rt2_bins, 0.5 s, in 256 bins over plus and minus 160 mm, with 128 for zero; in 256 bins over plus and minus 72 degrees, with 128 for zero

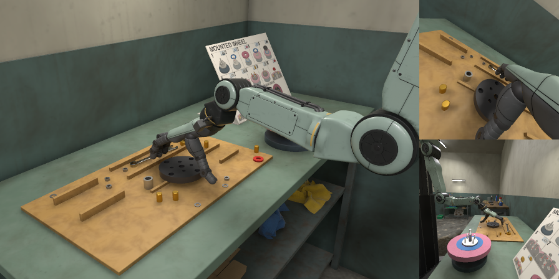R 609 146 28, -1 11 -99, 96 27 2, 115, tips 19 -44 126, 27 155 126, 5 156 127, -16 157 122. Base. Camera -116 556 493, 75 -52 -41, -57 -83 0

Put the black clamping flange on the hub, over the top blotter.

0 128 127 129 128 128 128 0 133 134 136 131 123 134 128 124 135 126 124 134 128 128 128
